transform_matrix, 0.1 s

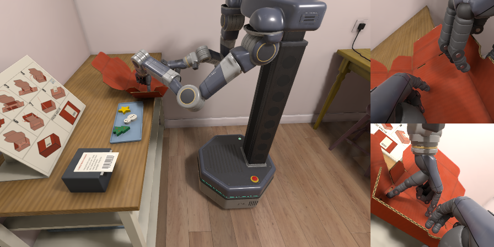R 431 -103 801, 45 -3 -89, 89 -6 45, 26, tips 15 26 124, 24 67 125, 7 68 125, -10 41 66, -21 40 59. L 536 -63 773, 0 -1 -100, -20 98 -1, 72, tips 15 12 123, 15 -105 124, 7 -44 74, -10 -40 66, -21 -39 59. Base. Camera 364 918 1310, -2 -78 -63, -100 4 -2
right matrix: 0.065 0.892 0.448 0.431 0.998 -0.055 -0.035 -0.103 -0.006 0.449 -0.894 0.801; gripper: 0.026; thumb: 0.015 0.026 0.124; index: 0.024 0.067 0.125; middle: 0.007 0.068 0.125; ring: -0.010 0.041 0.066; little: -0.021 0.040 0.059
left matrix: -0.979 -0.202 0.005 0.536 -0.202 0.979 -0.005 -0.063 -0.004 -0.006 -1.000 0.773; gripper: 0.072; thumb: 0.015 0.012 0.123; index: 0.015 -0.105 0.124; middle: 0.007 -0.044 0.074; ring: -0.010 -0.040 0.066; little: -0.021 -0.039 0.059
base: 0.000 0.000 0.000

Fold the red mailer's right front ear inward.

right matrix: 0.014 0.914 0.406 0.426 0.998 -0.040 0.056 -0.116 0.068 0.404 -0.912 0.823; gripper: 0.055; thumb: 0.015 0.009 0.124; index: 0.024 0.084 0.125; middle: 0.007 0.085 0.125; little: -0.022 0.040 0.059
left matrix: -0.979 -0.202 0.000 0.536 -0.202 0.979 0.002 -0.062 0.000 0.002 -1.000 0.763; gripper: 0.057; thumb: 0.015 -0.003 0.126; index: 0.015 -0.091 0.127; ring: -0.010 -0.040 0.065; little: -0.021 -0.040 0.059
